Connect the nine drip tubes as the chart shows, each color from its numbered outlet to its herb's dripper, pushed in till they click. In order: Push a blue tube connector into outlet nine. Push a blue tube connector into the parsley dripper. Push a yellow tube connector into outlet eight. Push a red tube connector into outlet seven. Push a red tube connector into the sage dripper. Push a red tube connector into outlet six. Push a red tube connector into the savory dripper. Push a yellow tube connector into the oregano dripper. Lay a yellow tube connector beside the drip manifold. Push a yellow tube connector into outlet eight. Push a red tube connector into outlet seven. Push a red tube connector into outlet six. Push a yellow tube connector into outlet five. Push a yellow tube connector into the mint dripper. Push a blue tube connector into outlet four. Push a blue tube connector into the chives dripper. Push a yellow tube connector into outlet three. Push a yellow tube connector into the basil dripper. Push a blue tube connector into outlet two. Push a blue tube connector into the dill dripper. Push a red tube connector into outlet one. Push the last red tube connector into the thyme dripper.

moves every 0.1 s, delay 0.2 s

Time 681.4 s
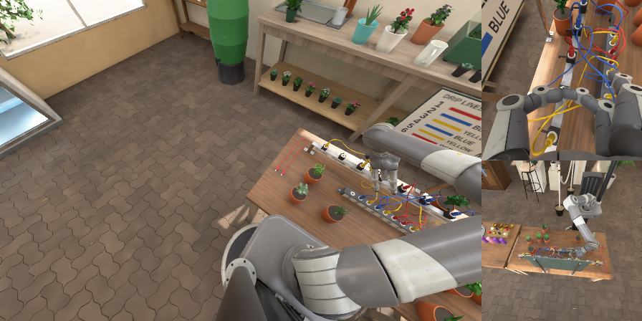C560 R677674333563575479455513411000t500491654i530593677m500508661r470594677e635575261 E535561

R502500499500501501500t500504499i500509496m500485488r500508496
R504500498500503503500t500493503i500517491m500501496r500517491
R507499497499506506500t500485504i500520488m500513499r500528482
R510499496499508508500t500485504i500516490m500514499
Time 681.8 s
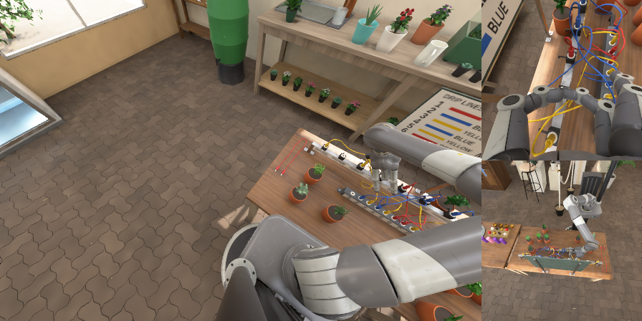C560 R678674333562576479454512412000t500491654i530598675m500508661r470598675e635575260 E535561

R512499495499509509500i500514490r500512490
R513500494500510510500i500510492r500505495
R512503494500510510500i500507494e505513502
R512506494500509509500e506516502
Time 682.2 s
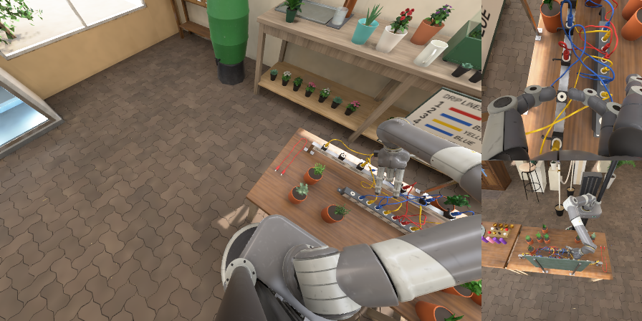C560 R682674330547583470441504419022t500477658i530621660m500522660r470622659e636578261 E535561

R511510495500508508500
R509513495500508507500i500501499
R508514495500507506500
R507512495501506505500
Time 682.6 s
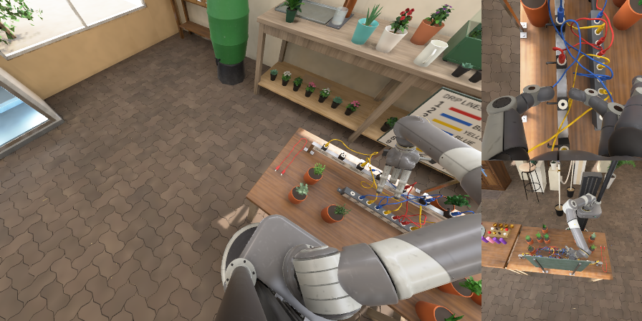C560 R686677328533588465432496427024t500475658i530624657m500522660r470624657e638583262 E535561

R505509496501504504500
R503505498501502502500
R501503499500501501500
R500501500
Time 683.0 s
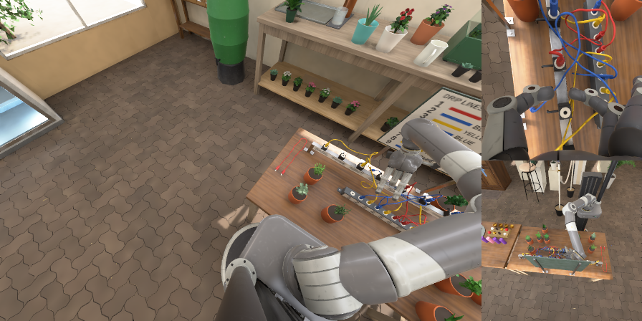C560 R689682326523590463427492433024t500475658i530624657m500522660r470624657e639588264 E535561

hold
hold
R501502499
R502505498
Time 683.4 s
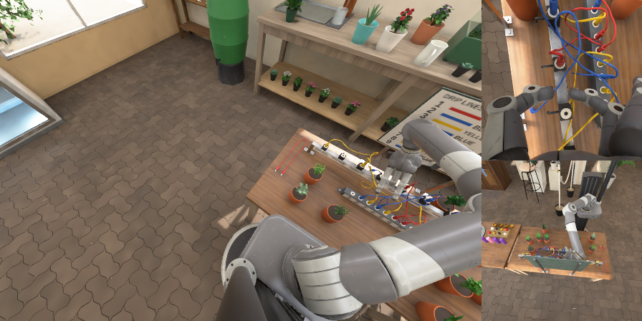C560 R689682326522590463426491433024t500475658i530624657m500522660r470624657e639589264 E535561

R502508496
R502510495
R503511495e503507495
R503511495e504510495
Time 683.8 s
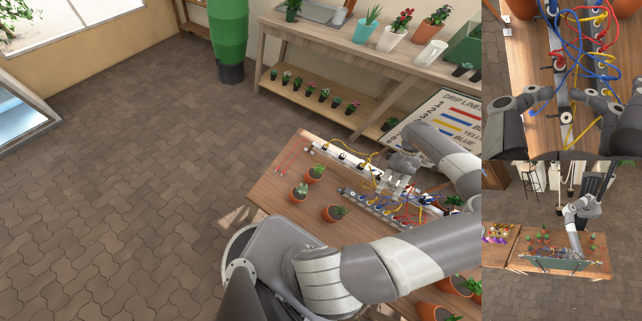C560 R689685325522590463426491433024t500475658i530624657m500522660r470624657e640590264 E535561

R502510496e503508496
R502507497e501503498
hold
hold
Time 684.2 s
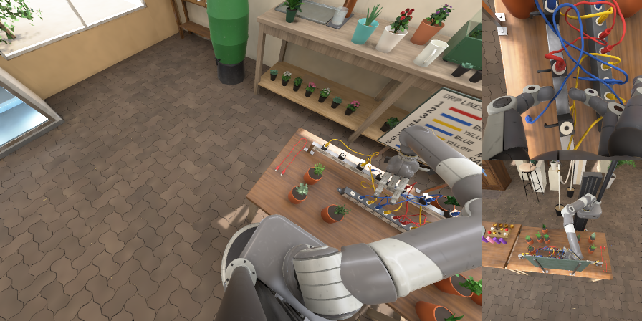C560 R691690323522590463426491433024t500475658i530624657m500522660r470625656e641594262 E535561

Rr500499502
hold
hold
Rr500498502
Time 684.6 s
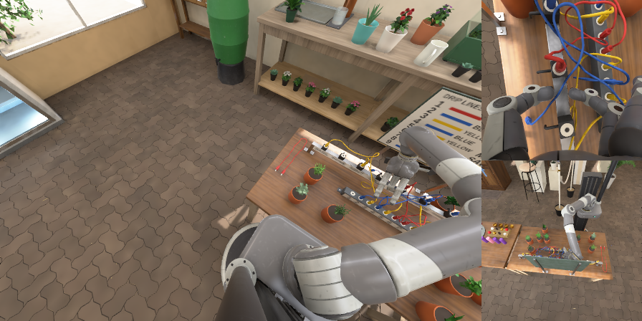C560 R691690323522590463426490433024t500475658i530624657m500522660r470626656e641594263 E535561

Rr500498502
Rr500498502
Rt500502500m500498500
Rt500505500m500495500r500499501
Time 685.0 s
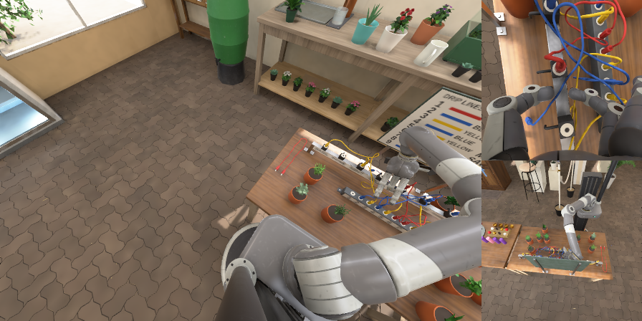C560 R691690323522590463426490433024t500475658i530624657m500522660r470625656e641594263 E535561

hold
Rt500501500m500495500
Rt500499500m500495500
Rm500495500
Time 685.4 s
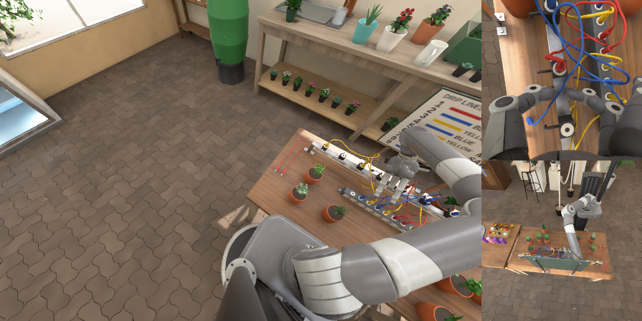C561 R691690323522590463426491433017t500478658i530624657m500518660r470625657e641593263 E535561

Rm500495500
Rm500495500
Rm500495500
Rm500495500
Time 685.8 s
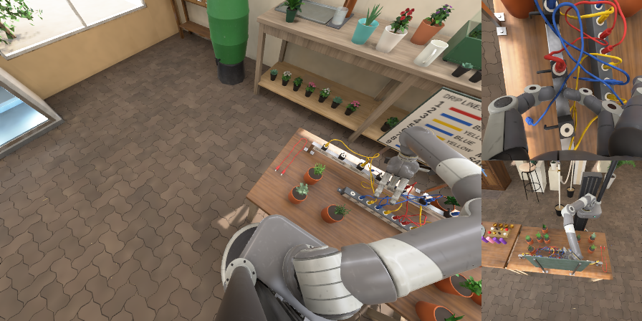C560 R691690323522590463426491433013t500477658i530624657m500512660r470625657e641593262 E535561

Rm500495500
Rm500495500
Rt500503499m500499499
Rt500506498i500498502m500496497r500499501
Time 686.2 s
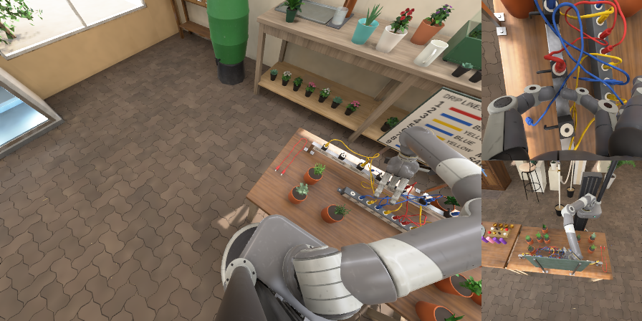C560 R691690323522590463426491433007t500477658i530624657m500507660r470625657e641593262 E535561

Rt500503500i500501500m500497500r500499500
Rt500505498i500498502m500495498r500499501
Rt500505498i500495504r500497503
Rt500506498i500493506m500496498r500497502
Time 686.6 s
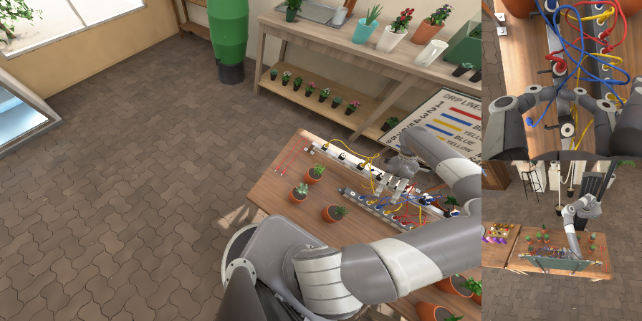C560 R691690323522590463426491433002t500478659i530624657m500503659r470623659e641593263 E535561

Ri500493506r500496503
Ri500494504r500496503
Rt500506498i500496503m500496499r500493506
Ri500497502r500493506
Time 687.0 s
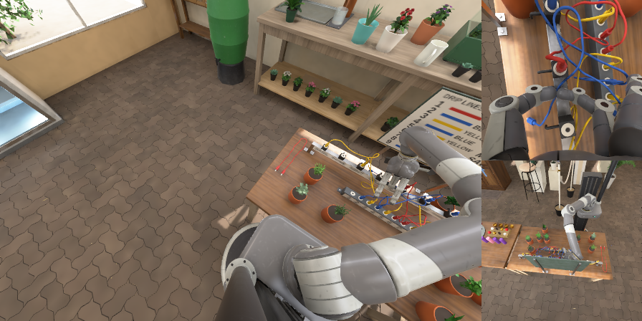C561 R691690323522590463426491433000t500479659i530616664m500502659r470622660e641593263 E535561

hold
Rt500507497m500497498r500497502
hold
hold
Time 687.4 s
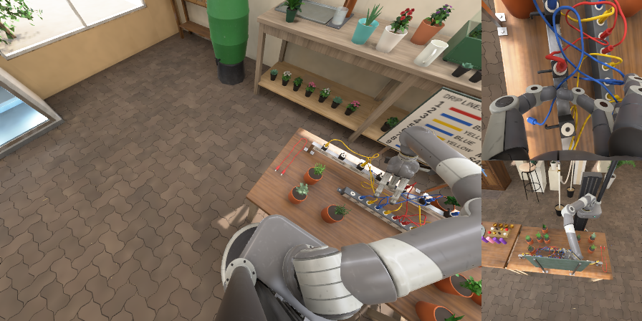C561 R691690323522590463426491433000t500479659i530614665m500501659r470618663e641593263 E535561

Rr500495503
hold
R499499499i500501500r500497503
R500495499500499499500i500501499r500499501
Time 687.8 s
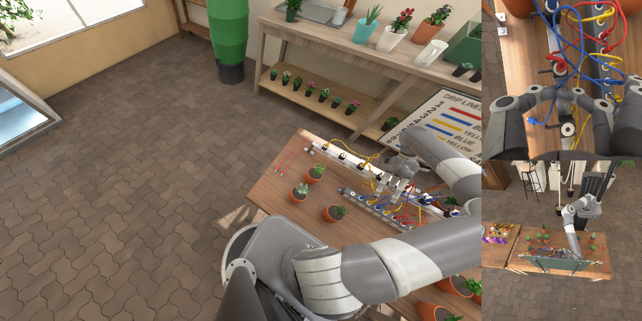C561 R691690323522590463426491433000t500479659i530614665m500501659r470617663e641593263 E535561

R500488499500498498500
R501482500500498497500i500503497m500496498r500502498
R502479502500498497500t500506497i500506495m500495497r500505496
R502477503499498497500m500494497e497489499
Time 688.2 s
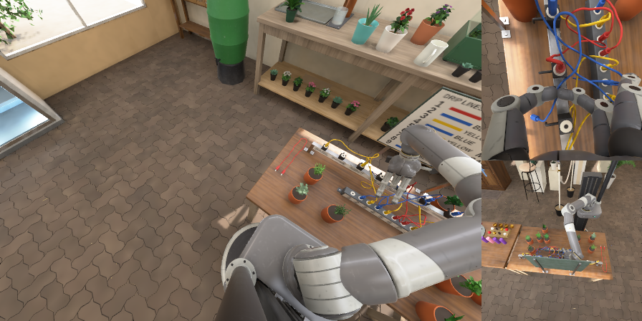C560 R691686323524590463427492432000t500481659i530612668m500502659r470612667e640591262 E535561

R501475502499497497500t500507497i500506496m500493496r500505496
R501472501499496496500t500507496m500492495r500503498
R502468501499495496500t500508496i500503498m500491495
R502466501499494496500i500499500m500491494r500501499e494480493
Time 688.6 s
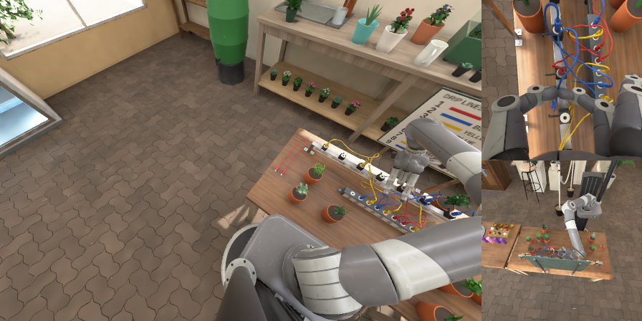C560 R692675324530588464429495429000t500482659i530616665m500502660r470616665e639585261 E535561

R502465501500494497500t500509495m500490493e495482490
R501465500500494497500i500499501m500489493r500499501e494481490
R500463500500492497500t500509495m500488493r500497502e492479488
R498462499499491498500t500510494i500504497m500488492e492479486
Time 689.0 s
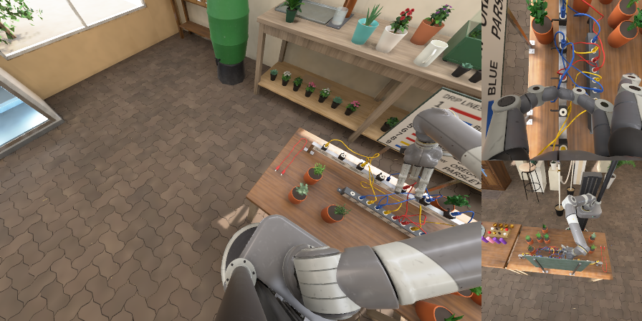C560 R693659324539586467437499422000t500482659i530612668m500502660r470617664e636574257 E535561

R497460497499491499500i500501499m500487491e492480484
R496460497500490500500t500511494m500486491r500496502
R496462497500490500500i500499501r500495503
R496465497500491500500t500512493i500496502m500485490r500494504e492484484
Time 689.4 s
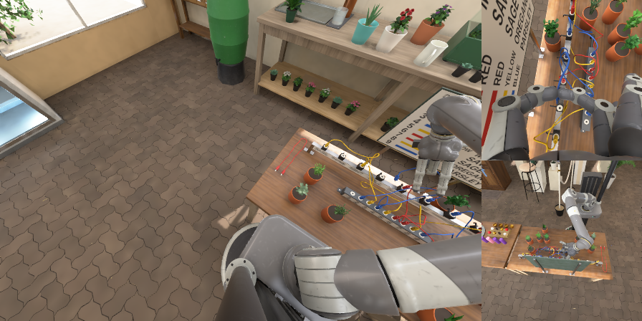C560 R692643324545585472447500415000t500482659i530615665m500502660r470614666e633567251 E535561

R497474498500493501500r500494504e495490487
R498483498500496501500i500497502m500484489r500494503e497494492
R499492500500498500500t500513492i500494504m500483488r500496502
Ri500492505r500497502
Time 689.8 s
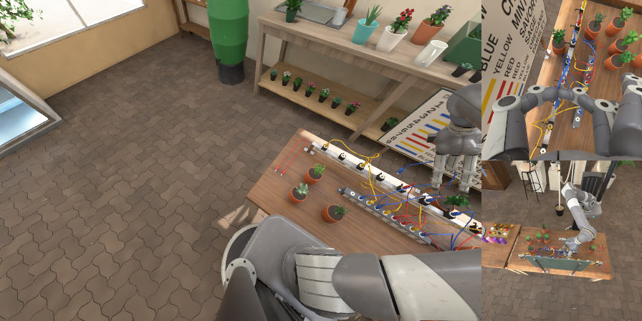C560 R691630323548585478459500409000t500482659i530610668m500502660r470607670e630560244 E535561

R500500500i500495503m500482487r500498501
Rt500514491i500496502r500497502
Ri500497502m500481486r500497502
Rt500515491i500496502m500480486r500497501
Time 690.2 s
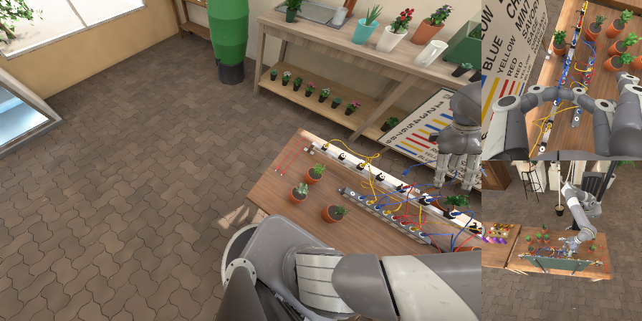C560 R690629323548585479460500409000t500483659i530604672m500502660r470602673e629560243 E535561

Rt500515490i500496502m500479485r500497501
Rt500516490m500479484r500497501
Ri500497501m500478484r500498501
Ri500496501m500478483r500497501
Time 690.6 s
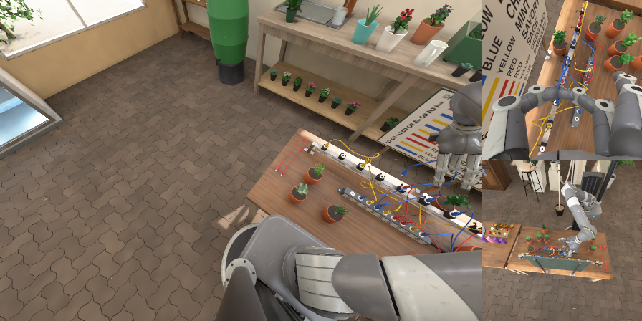C560 R690629323548585479460500409000t500483659i530600674m500502660r470598674e629560243 E535561

Ri500496502
Rr500498501
Re495494503
Re491489505
Ri500499500e490488505
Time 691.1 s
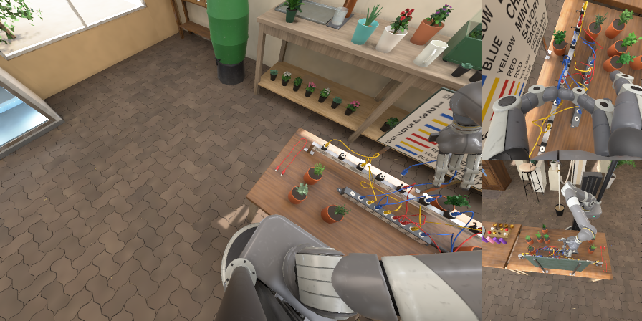C560 R690629323548585479459500409000t500483659i530595676m500502659r470595676e628558244 E535561

R499499499500499500500e491489502
R496498496500497501500
R491496493500493502500
R487493487500489503500
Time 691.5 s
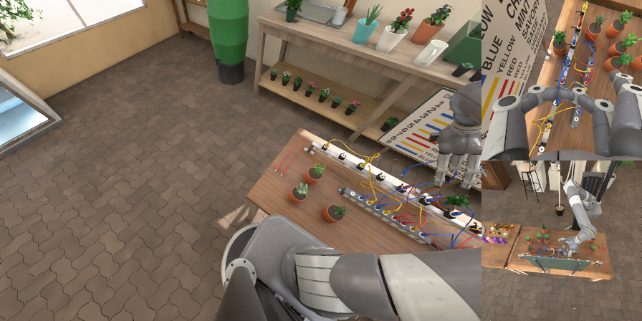C561 R690628322549585479461500408000t500483659i530594676m500502659r470595676e625555245 E535561

R483491484500486505500
R480490482500484506500e494495460
R479490482500483505500e495499459
R480491481499483505500e495501461
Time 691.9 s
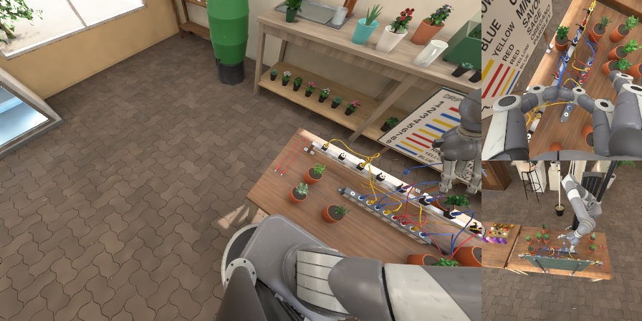C561 R682625316547588489481498402000t500483659i530594676m500502659r470595676e622551230 E535561

R480491481499483506500e495504464
R480491482498484506500e495506465
R480492481498484506500e496509468
R481496480498484506500e500515468
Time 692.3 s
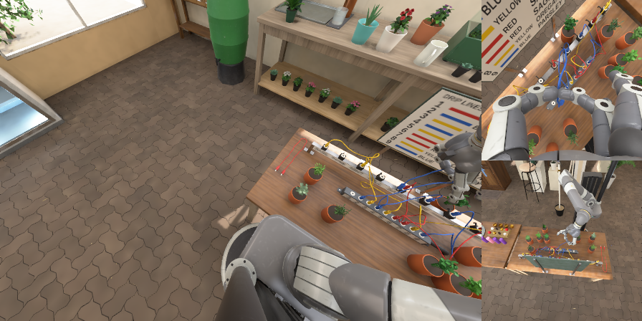C560 R675621309543590499504497400000t500483659i530594676m500502659r470595676e620551217 E535561

R483501477497484507500e505522468
R486506475496484508500e505524470
R488510475496485508500e503522473
R487511474496485507500
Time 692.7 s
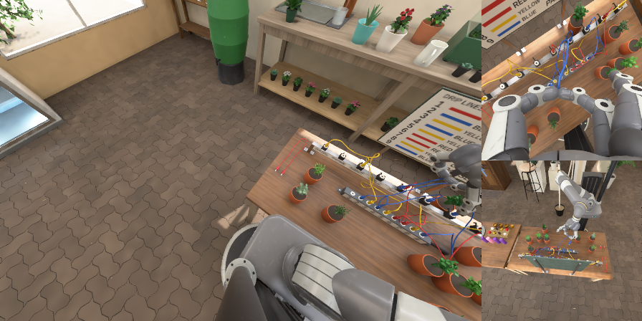C560 R666620300535594505529494404000t500483659i530594676m500502659r470595676e619557202 E535561

R487511474496485507500
R487512474495485507500
R488512474494485507500e499517482
R488512474494485507500e498517483
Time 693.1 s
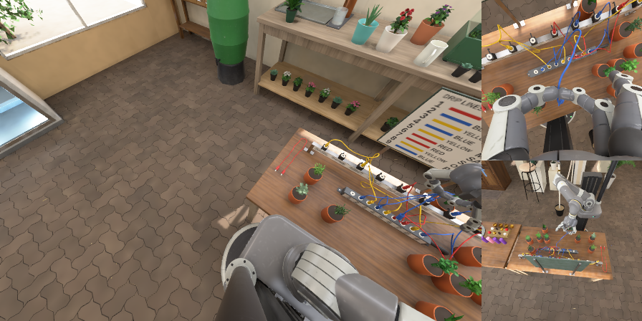C560 R660625289524597507551493414000t500483659i530594676m500502659r470595676e619566190 E535561

R487512474494485506500e497515484
R487513474494485506500
R488516473494485505500
R490521471494486505500
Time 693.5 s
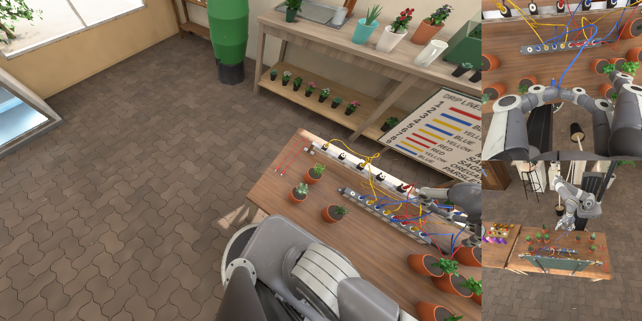C560 R654631276513599502572492431000t500483659i530594676m500502659r470595676e617575180 E535561

R491524469493487505500e495520483
R492526468493487504500
R492528468493487504500
R492528468493487504500
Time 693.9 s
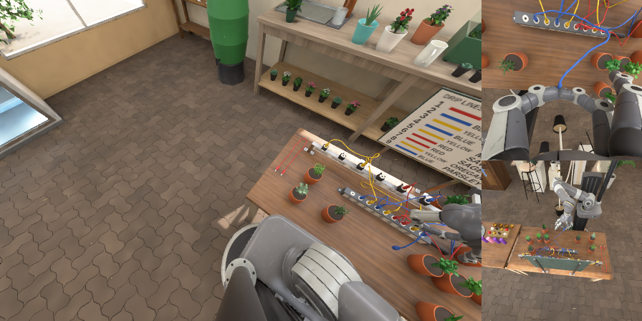C560 R650640264508600497584491447000t500483659i530594676m500502659r470595676e615582174 E535561

R492528469494487503500
R493527472494488502500
R494527477494489502500
R496526486496492501500
